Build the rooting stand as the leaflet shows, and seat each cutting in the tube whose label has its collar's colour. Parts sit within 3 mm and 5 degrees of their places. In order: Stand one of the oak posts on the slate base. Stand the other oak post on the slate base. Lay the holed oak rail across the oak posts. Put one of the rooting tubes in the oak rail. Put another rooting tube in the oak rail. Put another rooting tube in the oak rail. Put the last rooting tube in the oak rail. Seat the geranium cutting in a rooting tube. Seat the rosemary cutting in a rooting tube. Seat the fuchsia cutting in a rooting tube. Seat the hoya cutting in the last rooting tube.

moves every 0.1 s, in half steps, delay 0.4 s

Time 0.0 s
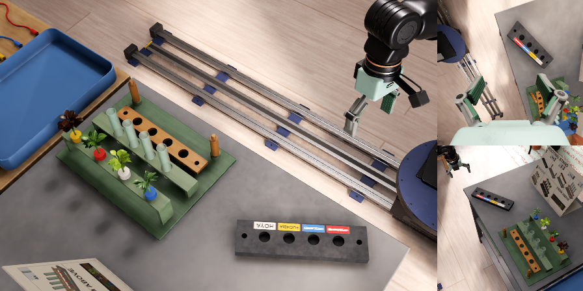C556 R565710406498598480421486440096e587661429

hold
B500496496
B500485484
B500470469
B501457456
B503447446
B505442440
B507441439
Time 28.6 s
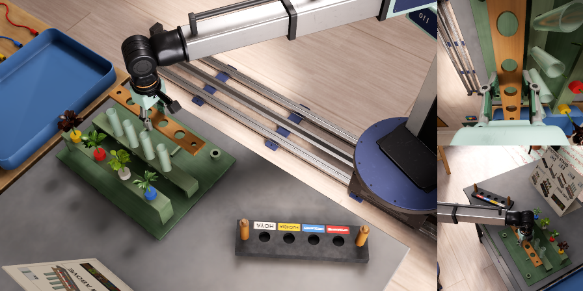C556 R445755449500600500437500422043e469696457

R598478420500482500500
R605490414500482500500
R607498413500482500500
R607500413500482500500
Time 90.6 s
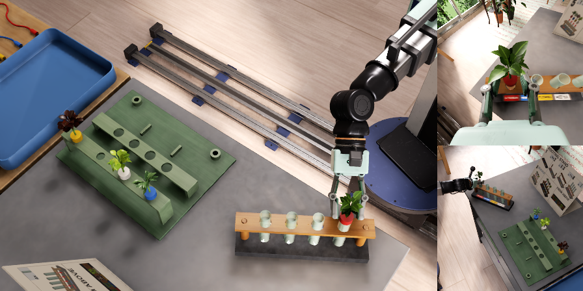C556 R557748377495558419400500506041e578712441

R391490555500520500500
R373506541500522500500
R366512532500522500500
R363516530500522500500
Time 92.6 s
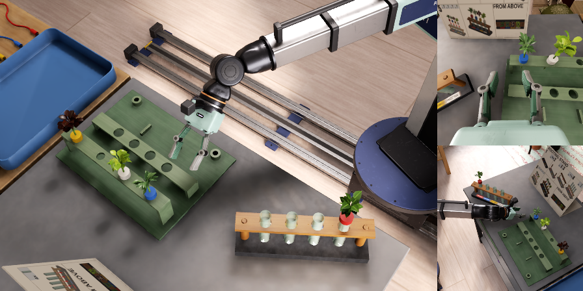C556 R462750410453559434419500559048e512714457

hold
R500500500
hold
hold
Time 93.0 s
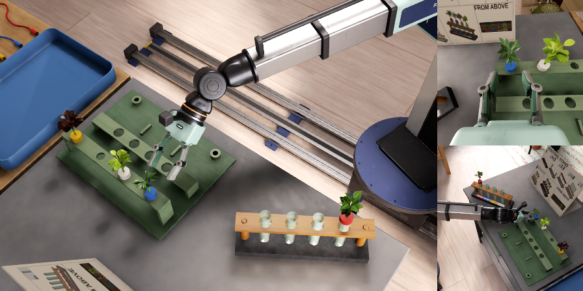C556 R453754407449558437423500563048e506718453

hold
R488514486
R476526470
R466538457
R464540456
R470536463
R479526473
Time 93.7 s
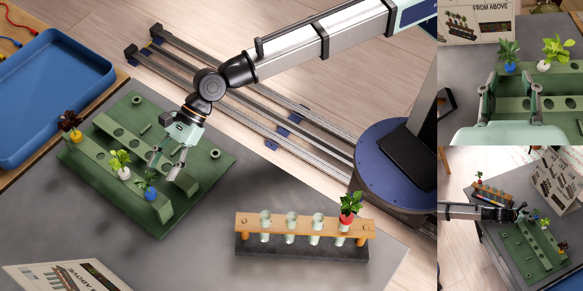C556 R453755406448558437423500563048e504720451

R487514484
hold
hold
R500500500501500498460
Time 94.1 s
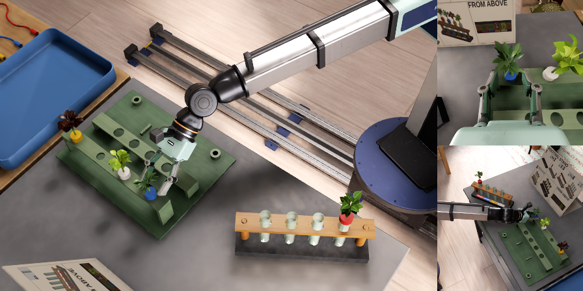C556 R447761400448558437423500563048e499725445

R500500500501500498460
R500500500500500500460
hold
R500500500500500500468
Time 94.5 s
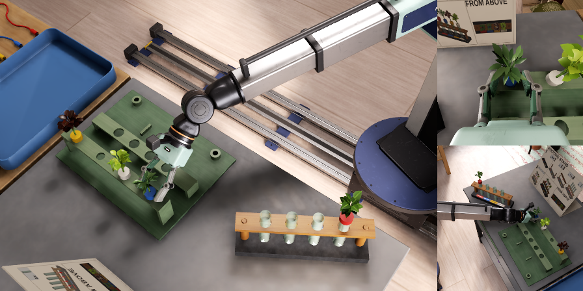C556 R446763398448558437423500563048e498726444

hold
hold
hold
hold
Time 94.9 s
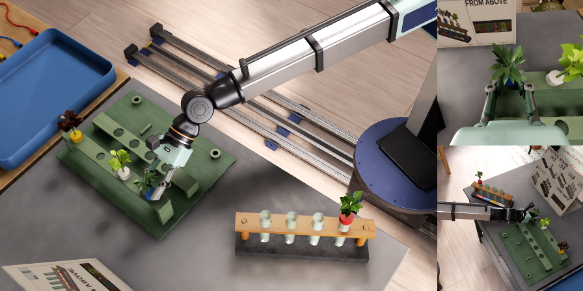C556 R446763398449558437423500563028e498726444

hold
R499478502
R499454502
R500424500
R500404500
R503394497500496500500
R510390498500492500500
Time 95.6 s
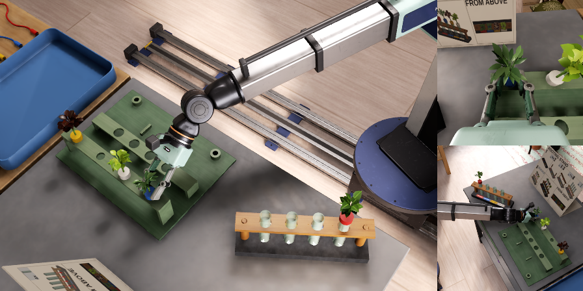C556 R446761398449559437423500563028e498723444

R532394492499488502500
R556406487500484500500
R588428479500480500500
R610452473500478500500
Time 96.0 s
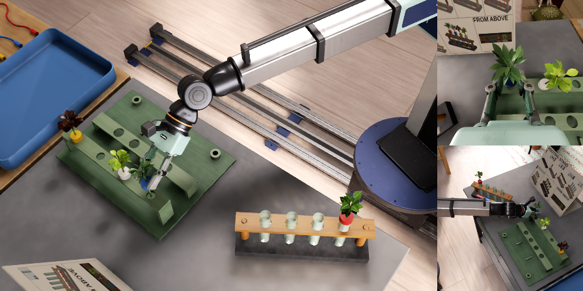C556 R446745398449559437422500563028e498708444

R626474470500478500500
R631484469498478499500
R633490470498478499500
R634492468498478499500
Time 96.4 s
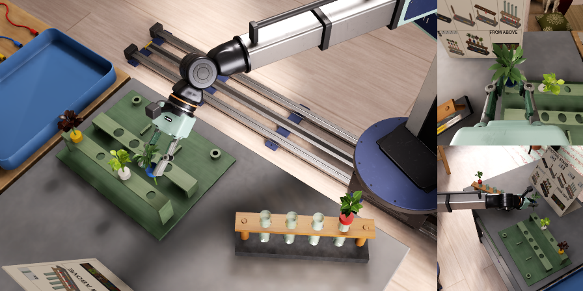C556 R456731396455559433417500555028e506697445

R635494469500478500500
R635492469500478500500
R635492471500478500500
R634492468500478500500
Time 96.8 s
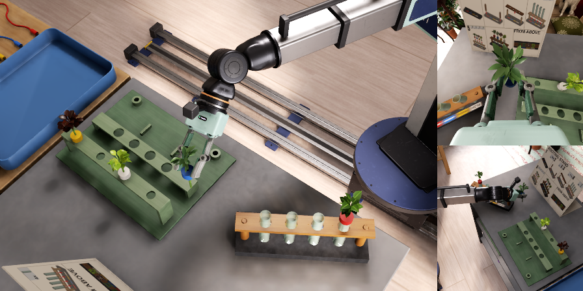C556 R478728390464558427410500544028e523695444

R634492468500478500500
R634492468500478500500
R635492471500478500500
R633494470500478500500
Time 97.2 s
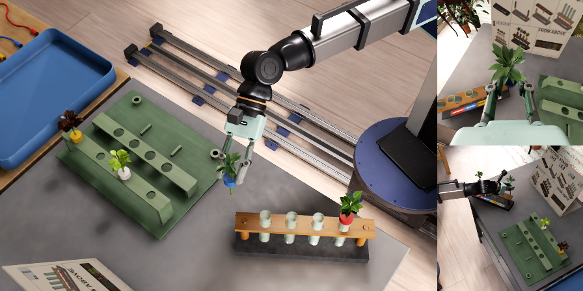C556 R503726385474559423405500532028e539694442

R627502472498478499500
R613516475499480497500
R581532483499484497500
R546542489501488498500
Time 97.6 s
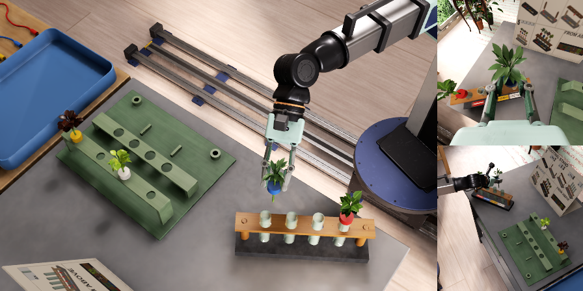C556 R523725380483559421402499521028e555693440

R519534495500492500500
hold
R502506501
hold
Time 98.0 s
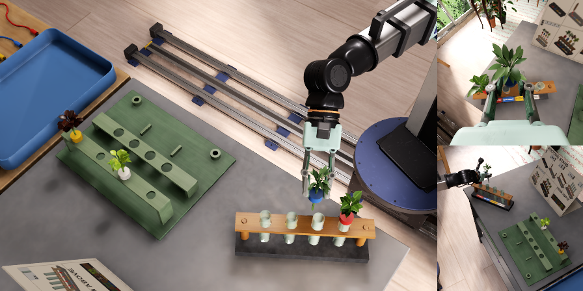C556 R541728376491558419401500511028e565696438

hold
hold
hold
R500514500
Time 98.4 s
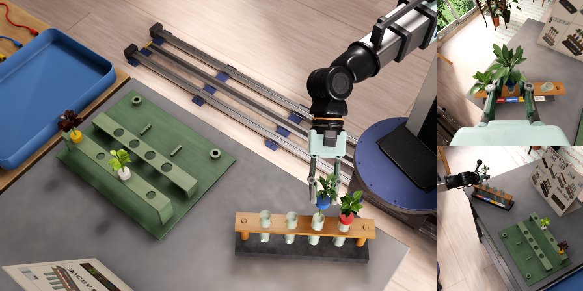C556 R542731376494558419400500508028e565698438

R500532500
R500550500
R500562500
R500558500
R500552500
R500540500
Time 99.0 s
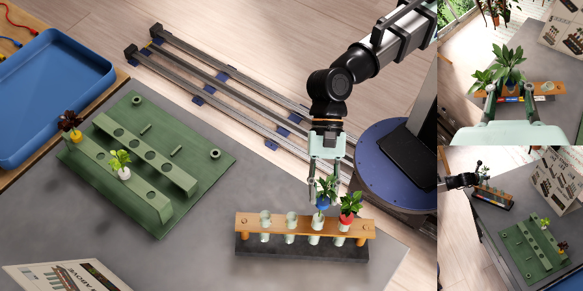C556 R542734376494558419400500508028e565702438

R502532501
R502526501
R501524503
R499518502
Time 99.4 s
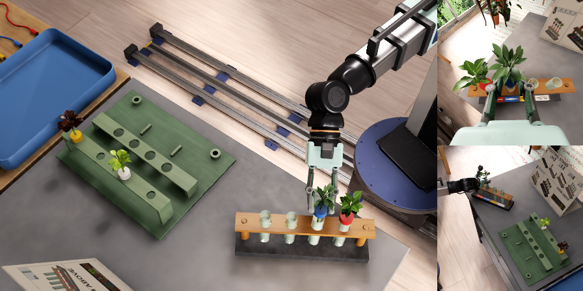C556 R542744376493558419400500508028e565710438

hold
hold
hold
R500500500500500500513
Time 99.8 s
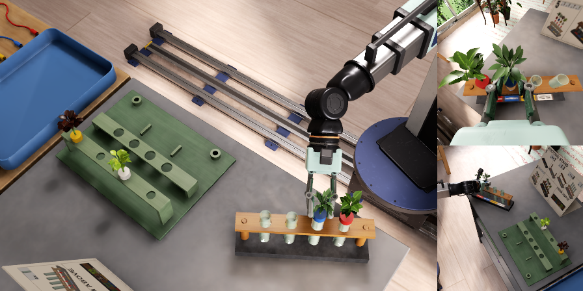C556 R542749376493558419400500508028e565713438

hold
hold
hold
hold
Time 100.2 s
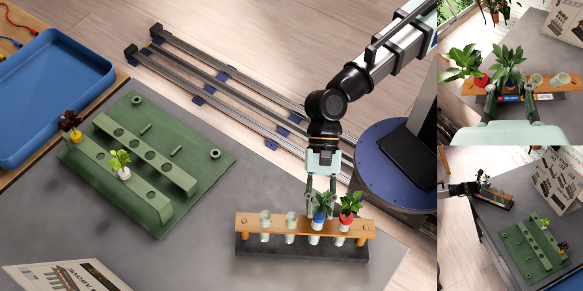C556 R542749376493558419400500508028e565713438

hold
R501486518
R502472540
R501452568500502500500
R493444586500506500507
R465452592500510500500
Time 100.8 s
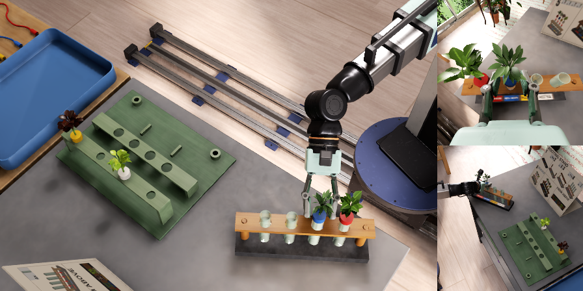C556 R542749376493558419400500508041e565713439

R431468588500512500500
R399488576500514500500
R382500567500514500500
R373508561500516500500
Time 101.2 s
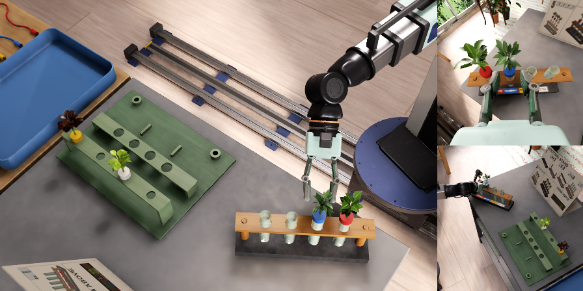C556 R541740389491558419401500511041e566706450

R372510560500516500500
R372510560500516500500
R372510560500516500500
R371512557500516500500
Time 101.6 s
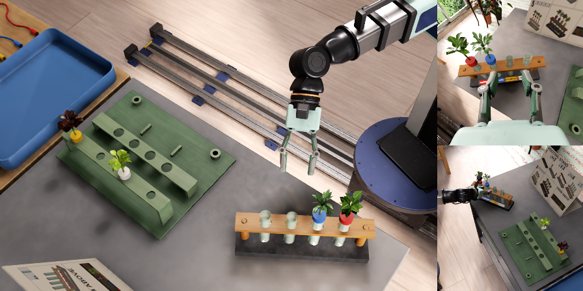C556 R525739400486558420402500518048e553705459

R371512557500516500500
R371512557502516501500
R372512560502516501500
R372512560502516501500
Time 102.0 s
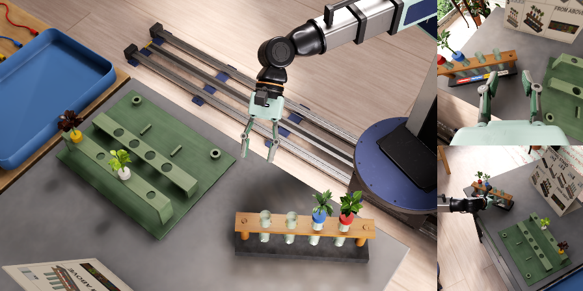C556 R504741410479558421404501526048e537707466

R372512560499516502500
R370510559499516502500
R370510559500516500500
R371510557500516500500
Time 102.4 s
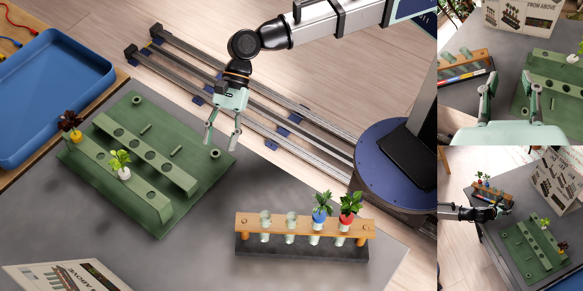C556 R480743421471558424407500536048e520708472

R372512560500516500500
R372512560500516500500
R372512560500516500500
R372512560500516500500
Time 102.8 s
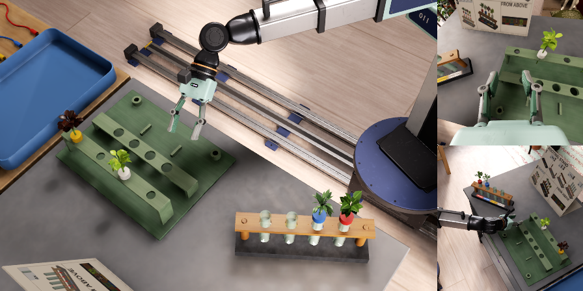C556 R461744430465558426410500543048e503710479

R372510558499516502500
R370510559499516502500
R371512557501516503500
R374518546502516501500
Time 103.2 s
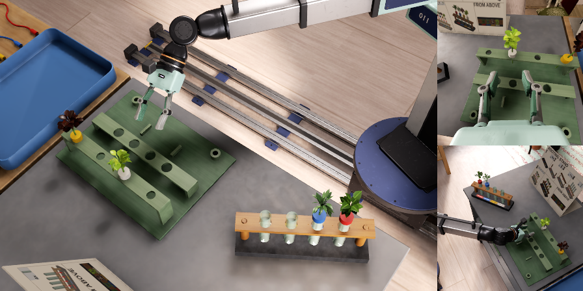C556 R439747440459558430414501551048e485712486

R381526529500514500500
R404530504500512500500
R434532487500510500500
R466522483
